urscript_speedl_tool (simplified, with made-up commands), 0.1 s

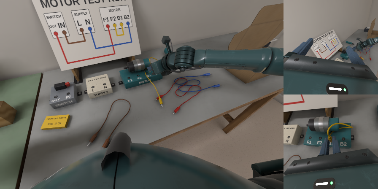R 47 353 481, -45 64 62, 81 -1 59, 11. L -301 -14 205, 36 7 93, 83 43 -35, 110. Base. Head -9 49. Camera 445, 0 75 66, 100 0 0

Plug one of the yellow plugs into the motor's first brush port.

right: speedl(in_tool([0.014, -0.011, 0.059, 0.00, 0.00, 0.00]), a=5)
right: rq_move(255)
left: speedl(in_tool([0.000, 0.000, 0.000, 0.00, 0.00, 0.00]), a=5)
left: rq_move(0)
set_base([0.000, 0.000, 0.00])
set_head([0.00, 0.00])
